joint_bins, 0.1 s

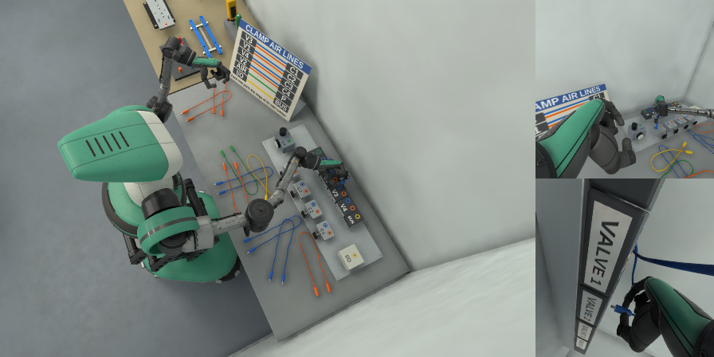R joints 82 12 -95 50 5 -81 24, 718 -236 99, 13 -95 -29, 99 14 -1, 1, tips 16 35 107, 20 56 109, 7 45 62, -10 44 55, -22 42 51. L joints 27 35 32 129 84 -99 35, 409 258 326, 9 -70 -71, -98 8 -20, 13, tips 17 -27 106, 17 -67 108, 7 -43 74, -10 -41 66, -22 -39 60. Torso joints 230. Base. Camera 222 -551 1425, 16 33 -93, 90 -43 0

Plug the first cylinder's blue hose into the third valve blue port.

130 142 129 149 128 134 126 1 128 128 129 128 128 128 128 128 128 128 128 128 128 128 128 128 128 128 128 128 128 128 35 128 128 128 128 128 128 128 128 128 128 128 128 128 128 128 128 128 128 128
